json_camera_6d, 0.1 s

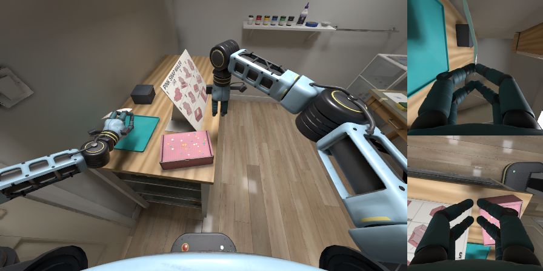R 62 -100 572, 0 62 78, 1 78 -62, 5, tips 18 -10 131, 19 11 131, -19 10 131, -19 -10 131. L -330 -85 586, 0 -64 76, 0 -76 -64, 0, tips 18 5 129, 19 -4 130, -19 -4 130, -19 5 131. Base. Head 0 50. Camera 549, 0 -64 -77
{"right": {"position": [0.062, -0.100, 0.572], "rotation": [1.000, -0.006, 0.005, 0.007, 0.783, -0.622], "gripper": 0.005, "thumb": [0.018, -0.010, 0.131], "index": [0.019, 0.011, 0.131], "middle": [-0.019, 0.010, 0.131], "ring": [-0.019, -0.010, 0.131]}, "left": {"position": [-0.330, -0.085, 0.586], "rotation": [-1.000, 0.004, -0.002, -0.001, -0.764, -0.645], "gripper": 0.000, "thumb": [0.018, 0.005, 0.129], "index": [0.019, -0.004, 0.130], "middle": [-0.019, -0.004, 0.130], "ring": [-0.019, 0.005, 0.131]}, "base": [0.000, 0.000, 0.000], "head": [-0.001, 0.871]}

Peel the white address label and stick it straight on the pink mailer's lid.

{"right": {"position": [0.063, -0.100, 0.573], "rotation": [1.000, -0.005, 0.005, 0.007, 0.782, -0.623], "gripper": 0.005, "thumb": [0.018, -0.010, 0.132], "index": [0.019, 0.010, 0.132], "middle": [-0.019, 0.010, 0.131], "ring": [-0.019, -0.010, 0.131]}, "left": {"position": [-0.330, -0.085, 0.587], "rotation": [-1.000, 0.005, -0.003, -0.002, -0.766, -0.643], "gripper": 0.000, "thumb": [0.018, -0.020, 0.113], "index": [0.019, 0.036, 0.095], "middle": [-0.019, 0.034, 0.096], "ring": [-0.019, -0.036, 0.095]}, "base": [-0.017, -0.014, 0.085], "head": [-0.002, 0.871]}
